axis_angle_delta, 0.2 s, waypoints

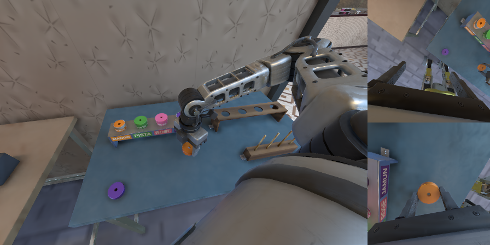R 320 -221 76, 0 0 -100, -99 -10 0, 52. L 357 188 351, 0 0 -100, 0 -100 0, 110. Base. Head -35 46. Camera 106 -46 495, 57 -40 -72, -57 -82 0

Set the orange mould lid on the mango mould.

right position: 6.5 4.9 4.6; rotation: -0.34 -0.32 0.88 0.2; gripper: 4.2
left position: 0.0 0.0 0.0
base: 0.0 0.0 0.0
head: 0.6 -0.2
